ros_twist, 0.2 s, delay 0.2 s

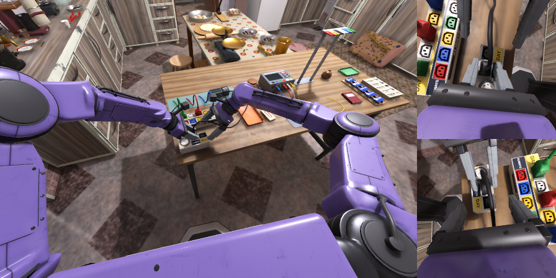R 542 -90 88, -8 69 -72, 99 12 0, 94. L 536 -26 74, 7 -61 -79, -99 -12 1, 36. Camera 122 -14 610, 57 -11 -82, -19 -98 0

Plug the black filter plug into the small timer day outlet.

right_twist: {linear: {x: 0.000, y: 0.000, z: 0.000}, angular: {x: 0.00, y: 0.00, z: 0.00}}
right_gripper: {position: 0.094}
left_twist: {linear: {x: 0.001, y: -0.002, z: 0.001}, angular: {x: 0.01, y: 0.01, z: 0.00}}
left_gripper: {position: 0.030}
